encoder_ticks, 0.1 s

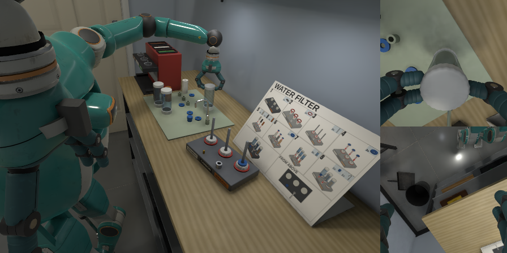R joints 101 109 -51 132 129 -104 -35, 260 -319 350, 0 0 -100, 0 100 0, 126, tips 0 -75 146, 12 74 147, -12 74 147. L joints 71 88 -63 81 -83 82 -2, 475 507 135, 1 0 -100, 98 -21 1, 45, tips 0 34 132, 12 -29 130, -12 -28 130. Torso joints 468. Base. Camera 398 -478 571, -1 83 -56, 100 4 5
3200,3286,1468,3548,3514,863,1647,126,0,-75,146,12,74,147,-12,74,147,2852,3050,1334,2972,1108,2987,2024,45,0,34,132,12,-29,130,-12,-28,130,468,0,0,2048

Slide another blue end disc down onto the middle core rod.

3200,3287,1468,3548,3514,863,1647,126,0,-75,146,12,74,147,-12,74,147,2863,3032,1335,2917,1105,3003,1983,30,0,26,129,12,-22,128,-12,-22,128,468,0,0,2048
